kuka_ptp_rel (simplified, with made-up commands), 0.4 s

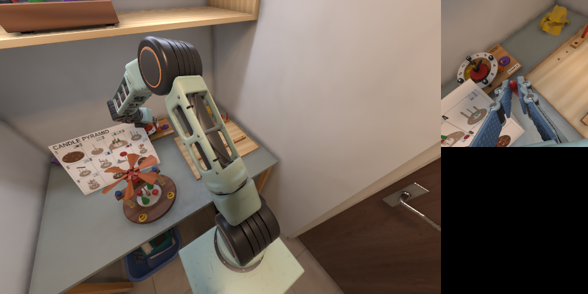R joints 0 41 24 91 98 -44 -77, 724 64 291, 63 -33 -71, -47 -88 -1, 13. Torso joints 435. Base. Camera -13 93 789, 57 -35 -74, -53 -85 0

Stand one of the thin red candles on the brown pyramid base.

PTP_REL {A1 -10.40, A2 3.23, A3 2.56, A4 -9.70, A5 6.81, A6 -15.13, A7 1.54}
GRIP(8.5)
